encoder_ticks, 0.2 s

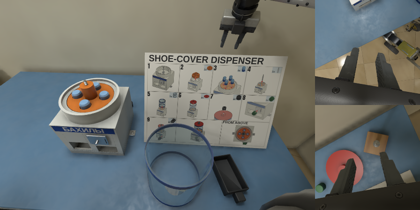R joints 119 53 -123 61 -84 76 43, 566 -498 229, 26 -21 -94, -62 -78 0, 42. L joints 132 61 -97 117 -57 98 -4, 340 217 332, 8 -15 -98, -89 -46 0, 30. Torso joints 301. Base. Head -20 44. Camera 117 -28 457, 67 -25 -70, -34 -94 0
3400,2652,649,2742,1089,2911,2540,42,3554,2747,948,3376,1400,3158,2007,30,301,0,0,2048,1820,2549

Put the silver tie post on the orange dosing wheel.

3342,2607,655,2602,1123,2925,2545,42,3554,2747,947,3375,1400,3159,2007,30,301,0,0,2048,1820,2549
